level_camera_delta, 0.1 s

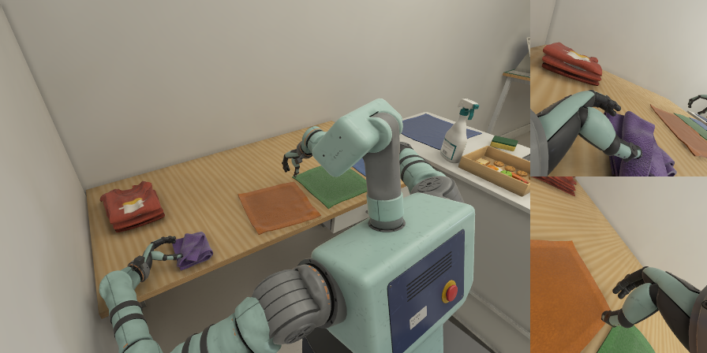R 74 641 1007, -4 100 4, -63 -6 78, 33, tips 13 16 105, 18 62 106, 4 62 105. L -306 701 684, 85 26 47, 49 0 -87, 66, tips 13 0 104, 18 -79 106, 3 -78 105. Base. Camera 1523, -2 55 84, 100 4 0

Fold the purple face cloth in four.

R500500500500500500501t500499500i500500500m500499500 L500497501499501502499t500498500i500500500m500500500 B500500500
